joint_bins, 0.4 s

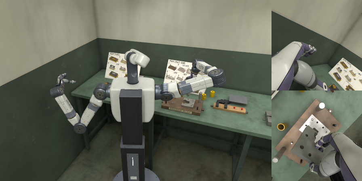R joints 18 112 -19 111 121 -77 117, 403 -417 231, 21 74 -64, -18 -62 -77, 35, tips 15 26 124, 23 76 126, 6 76 126, -10 43 56, -22 42 51. L joints -5 29 95 131 90 -88 49, 269 517 355, 84 -49 -24, -54 -79 -28, 96, tips 15 12 123, 21 -106 124, 4 -106 125, -13 -107 122, -28 -104 102. Torso joints 699. Base. Camera -1174 -109 1075, 87 6 -50, 6 -100 -3

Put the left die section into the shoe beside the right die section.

47 116 183 143 100 164 172 55 128 128 128 128 128 128 128 128 128 128 128 128 128 128 128 128 128 129 128 129 128 128 255 128 128 128 128 128 128 128 128 128 128 128 128 128 128 128 128 128 128 128
